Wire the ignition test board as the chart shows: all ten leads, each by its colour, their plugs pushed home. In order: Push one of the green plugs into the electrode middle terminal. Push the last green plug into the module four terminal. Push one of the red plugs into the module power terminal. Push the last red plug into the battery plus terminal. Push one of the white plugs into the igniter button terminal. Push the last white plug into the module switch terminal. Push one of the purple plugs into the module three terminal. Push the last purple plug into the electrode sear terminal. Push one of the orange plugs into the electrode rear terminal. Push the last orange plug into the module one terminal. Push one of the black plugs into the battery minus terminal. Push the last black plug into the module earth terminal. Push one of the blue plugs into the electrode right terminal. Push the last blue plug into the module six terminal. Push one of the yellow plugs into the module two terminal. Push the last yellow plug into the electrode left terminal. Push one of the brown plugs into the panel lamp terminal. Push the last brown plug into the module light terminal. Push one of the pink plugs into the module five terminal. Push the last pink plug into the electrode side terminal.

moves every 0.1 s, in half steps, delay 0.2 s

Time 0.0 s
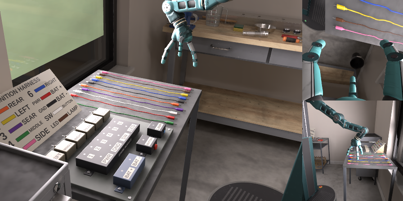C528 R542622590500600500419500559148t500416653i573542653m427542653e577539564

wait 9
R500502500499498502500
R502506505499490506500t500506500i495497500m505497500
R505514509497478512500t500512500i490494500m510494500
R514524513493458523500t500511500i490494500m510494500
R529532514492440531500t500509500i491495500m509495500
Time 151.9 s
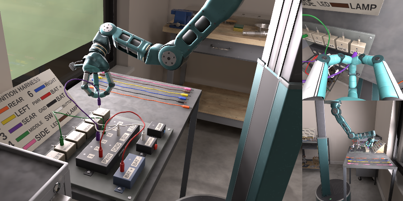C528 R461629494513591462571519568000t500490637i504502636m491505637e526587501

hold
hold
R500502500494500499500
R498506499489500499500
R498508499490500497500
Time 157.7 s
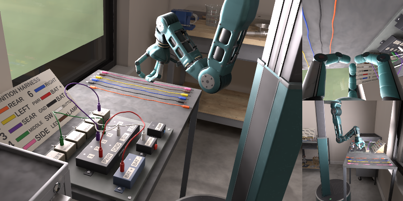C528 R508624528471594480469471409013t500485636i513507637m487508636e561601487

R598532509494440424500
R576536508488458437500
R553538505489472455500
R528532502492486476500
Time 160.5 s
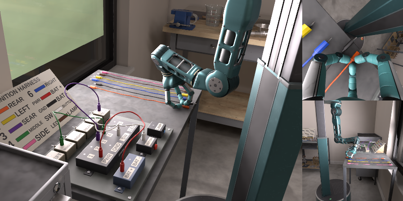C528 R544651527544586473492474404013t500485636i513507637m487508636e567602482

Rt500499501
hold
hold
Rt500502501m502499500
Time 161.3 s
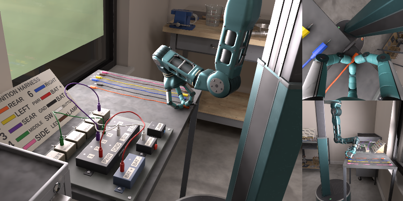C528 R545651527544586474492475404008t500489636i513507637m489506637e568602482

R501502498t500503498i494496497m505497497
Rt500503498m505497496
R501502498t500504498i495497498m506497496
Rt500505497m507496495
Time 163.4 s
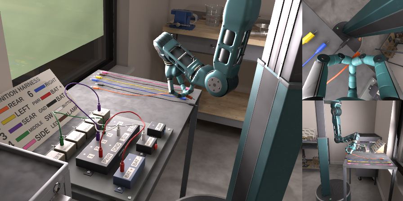C528 R545638527544586473492474404001t500490637i505503634m491505637e566602483

hold
hold
hold
hold
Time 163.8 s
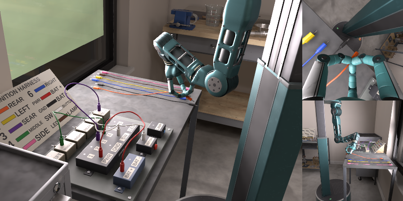C528 R545638527544586473492474404001t500490637i505503636m491505637e566602483

hold
hold
hold
hold
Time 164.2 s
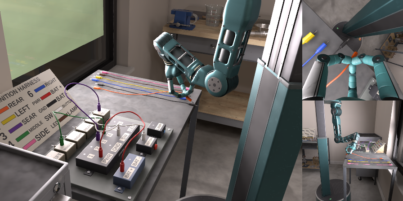C528 R545638527544586473492474404001t500490637i505503636m491505637e566602483

hold
hold
hold
hold
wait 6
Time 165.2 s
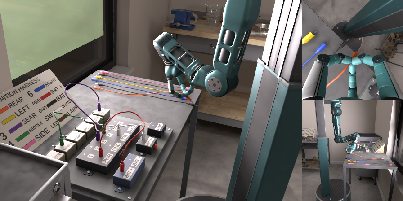C528 R545638527544586473492474404001t500490637i505503636m491505637e566602483

hold
hold
hold
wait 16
R496486498503496504500t500501499i499500500m501499499
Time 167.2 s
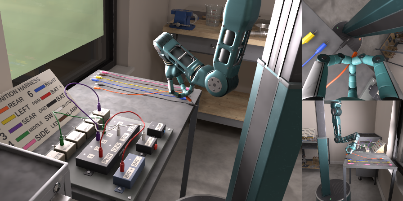C528 R545638527544586473492474404001t500490637i505503636m491505637e566602483

R490468493507492508500t500504497i495497497m505497496
R467452475516482517500t500507495i492495493m509495493
R445444458525474527500t500510493i489493490m513493490
R423444443526470535500t500511492i488493490m513492489
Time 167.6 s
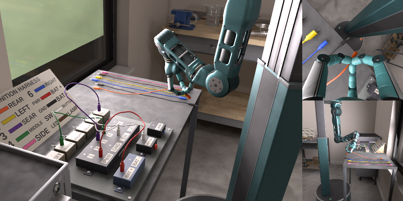C528 R542633525540590481499480402001t500490637i504503636m491505637e568602481

R411448435524472538500t500512491i487492488m515491487
R402452431519474538500t500513490i486492487m516491486
R396456430515478538500
R391458427510484538500
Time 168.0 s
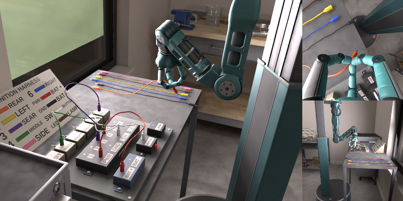C528 R524622513517599504523500403000t500490637i504502636m491505637e572602479

R389462427507490537500
R387466426503496535500
R385470425502500532500
R385474425500506529500
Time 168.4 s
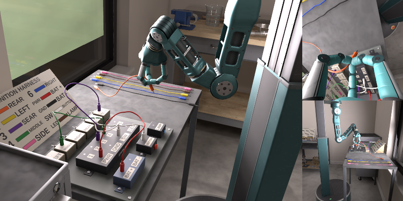C528 R498613496487599511528514405000t500490637i504502636m491505637e562601479

R386478427497510525500
R384484427496514522500
R385492425498516519500
R392506428498518513500
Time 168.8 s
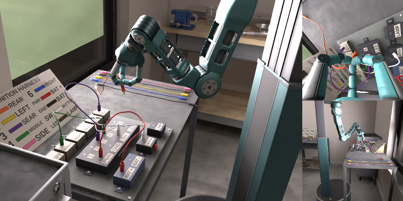C528 R477609482473596511520517403000t500490637i504502636m491505637e546598473

R403522438498520508500
R422546449502516505500
R442564463504510506500
R467572480
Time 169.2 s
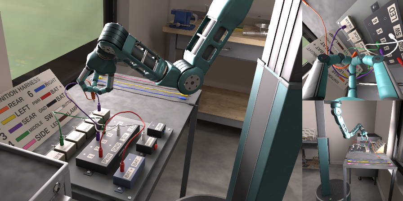C528 R457613469469594516506518402000t500490637i504502636m491505637e531591465

R486570491
R498554499
R502532501
R502514501
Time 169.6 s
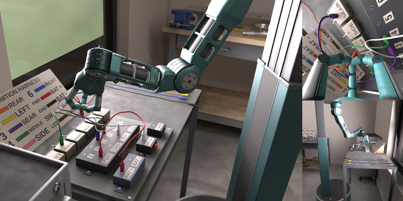C528 R452627465467593517504519402000t500490637i504502636m491505637e531591464

hold
hold
hold
hold
hold
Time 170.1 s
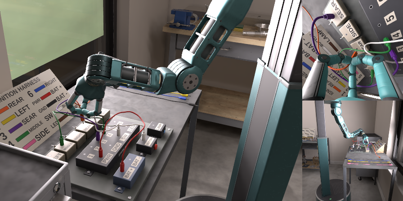C528 R452629466467593517504519402000t500490637i504502636m491505637e532591464

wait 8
R500504500503500504500
R502506501504500506500
R502508501
R500506500
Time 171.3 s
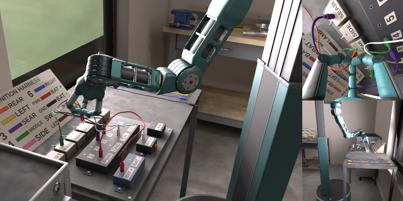C528 R452629466465592518504521402000t500490637i504502636m491505637e533592464

R498508499
R496508498
R498508499
R500510500
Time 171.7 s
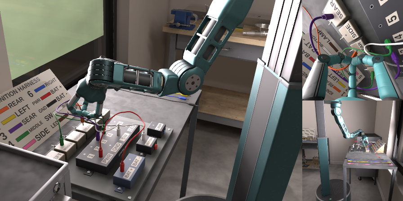C528 R452631466465592518504521402000t500490637i504502636m491505637e533592464

R502512501
R502516501
hold
hold
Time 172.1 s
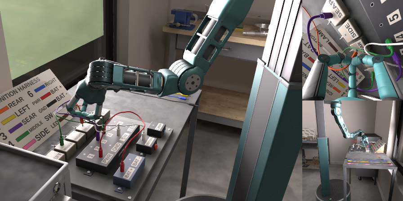C528 R452631465464591518503521402000t500490637i504502636m491505637e533592464

R502504501
R504492502
R502488501
R500486500
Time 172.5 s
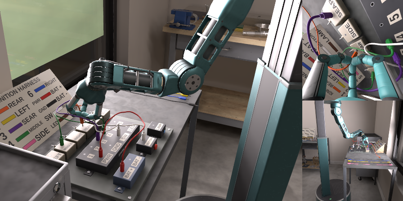C528 R452631465464592518504521402000t500490637i504502636m491505637e533592464

hold
hold
hold
hold
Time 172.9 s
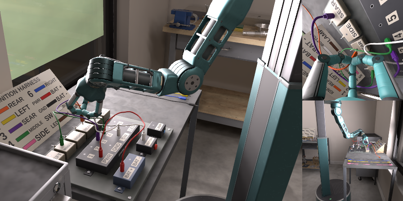C528 R452629466465592518504521402000t500490637i504502636m491505637e533592464

R501502503
R503504504
R503506504
R501508503
